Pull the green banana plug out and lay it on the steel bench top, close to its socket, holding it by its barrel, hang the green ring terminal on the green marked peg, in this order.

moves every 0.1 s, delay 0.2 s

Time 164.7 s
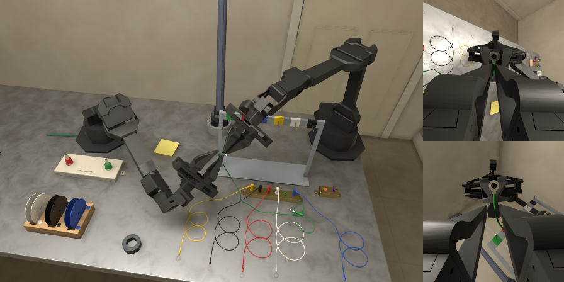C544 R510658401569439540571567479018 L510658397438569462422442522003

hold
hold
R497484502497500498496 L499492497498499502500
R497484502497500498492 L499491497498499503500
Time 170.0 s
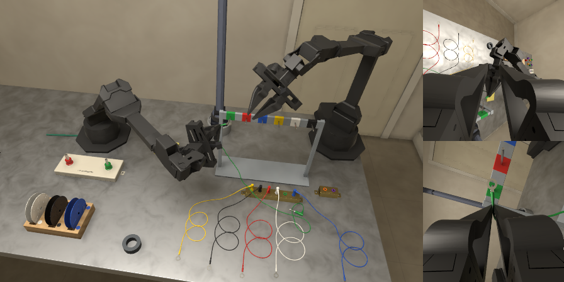C544 R508662433544506589532592478002 L527633405438567459422440520016

hold
R497477507
R497477509
R497478510
R497478511
R497479511
R496479511
R496478512
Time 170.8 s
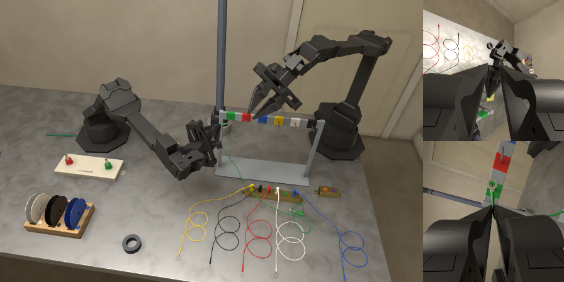C544 R508663434544506589532592478002 L527633405438567459423440520016

R497478511
R498477510
hold
hold
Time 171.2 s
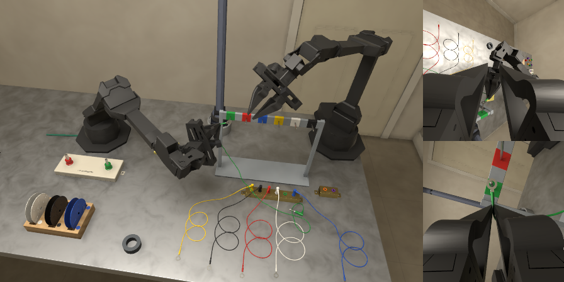C544 R508663436544506589532592478002 L527633405438567459423440520016

hold
R497477506
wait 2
R497477507
R497477509
R497478512
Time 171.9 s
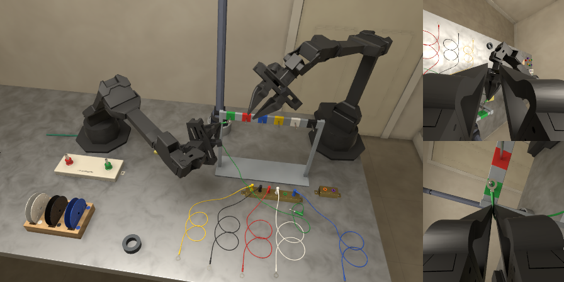C544 R508663437544506589532592478002 L527633405438567459423440520016

R498478515
R498478517
R498478518
R497478516
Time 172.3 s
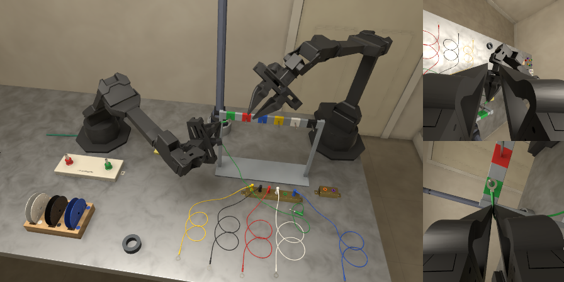C544 R508664439544506589532592478002 L527633405438567459423440520016

R497478513
hold
R498478507496500496540
R498478506496500496540
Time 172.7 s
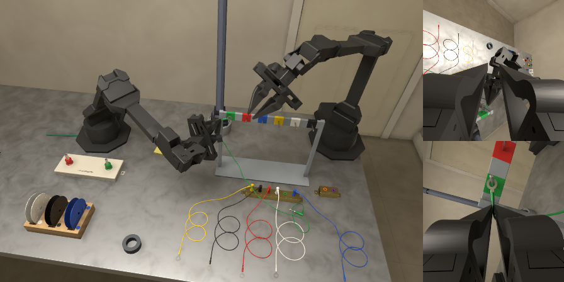C544 R508664442544506589532592478002 L527633405438567459423440520016

R497478506496500496540
R497477505496500495540
R497477505496500495540
R497477505497500495534
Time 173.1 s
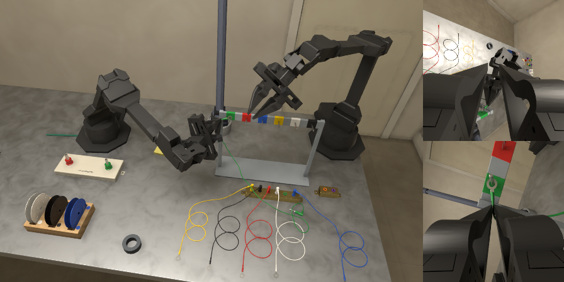C544 R509664442544507589532592478006 L527632405438567459423440520016

hold
hold
hold
hold
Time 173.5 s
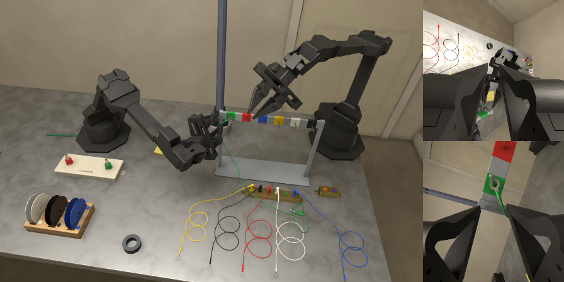C544 R509664442544506589532592477042 L527632405438567459423440520016

hold
hold
R497479504497500496507
R500484502498500497500
R503490500499500498512
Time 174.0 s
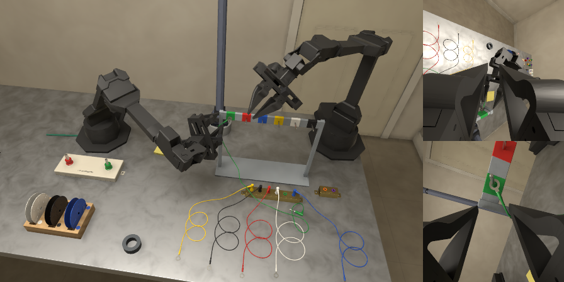C544 R509664442544506589532592477045 L527632405438567459423440520016

R507492497
R510494495
R512496492500499498500
R512496490
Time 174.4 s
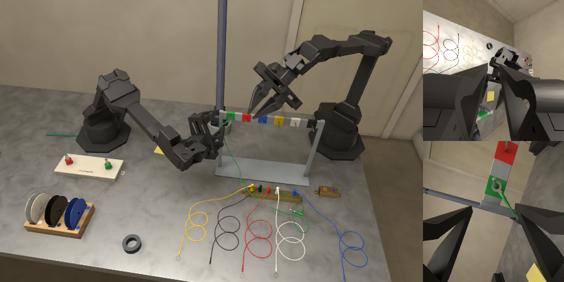C544 R509663442544507589532592477062 L527632405438567459423440520016

R508495483
R502493476500500498500
R492490469
R480486465
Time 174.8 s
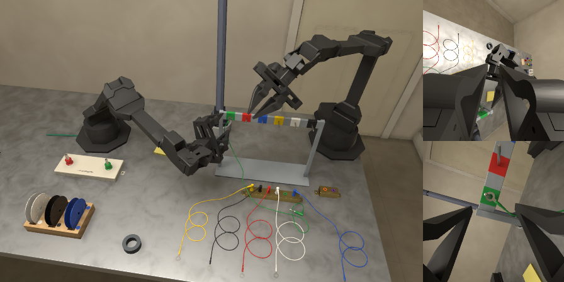C544 R513664438544506590533592478062 L527632405438567459423440520016

R467477465498500497500
R458469466496500496500
R458469470
R464473476
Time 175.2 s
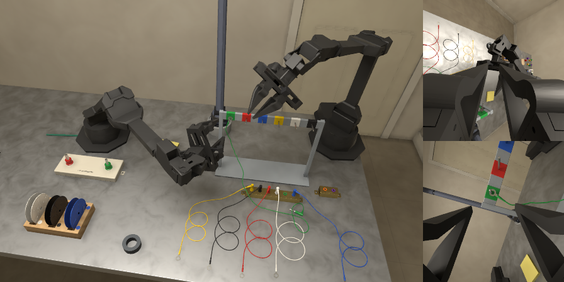C544 R507662428544506590533592477062 L527632405438566459423440520016

R476477486
hold
hold
hold
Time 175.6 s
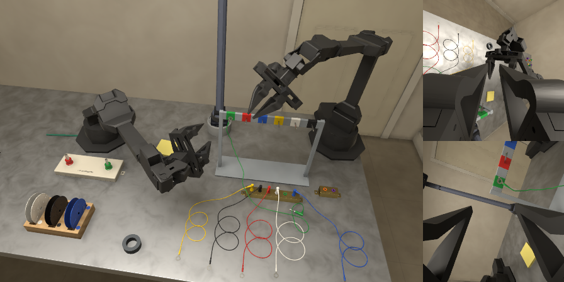C544 R498659420544507589533591477062 L527632405438566459423440520016

hold
hold
hold
hold
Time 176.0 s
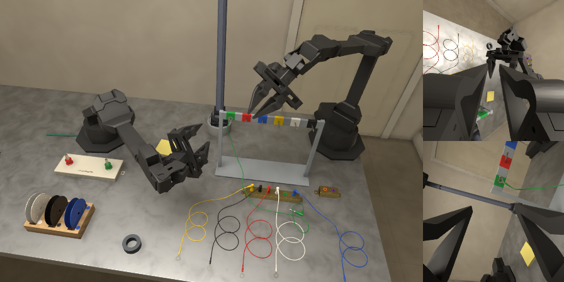C544 R497658420544507589533591477062 L527632405438566459423440520016

hold
hold
R497484502497500497500
hold
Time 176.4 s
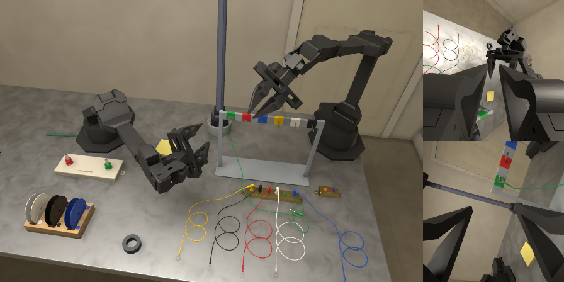C544 R497658420544507589533591477062 L527632405438566459423440520016

hold
hold
hold
hold
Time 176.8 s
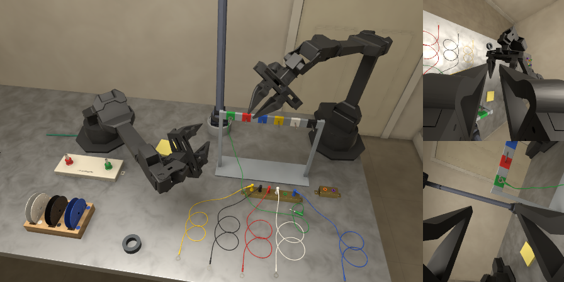C544 R497658420544507589533591477062 L527632405438566459423440520016

hold
hold
hold
hold
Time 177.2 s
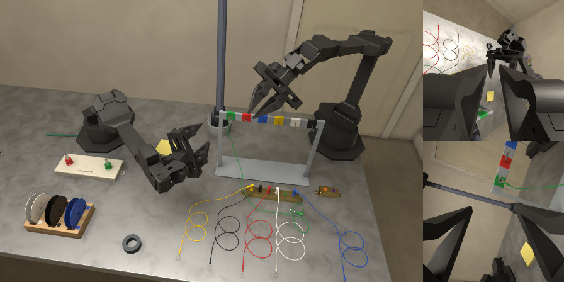C544 R497658420544507589533591477062 L527632405438566459423440520016

hold
hold
hold
hold
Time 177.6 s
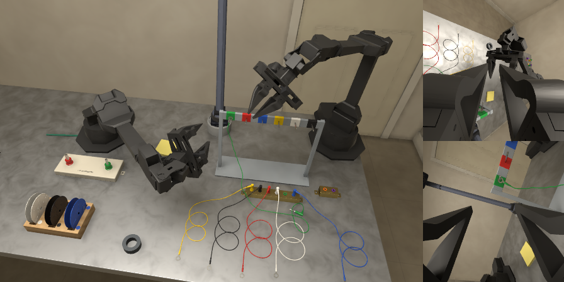C544 R497658420544507589533591477062 L527632405437566459423440520016

done
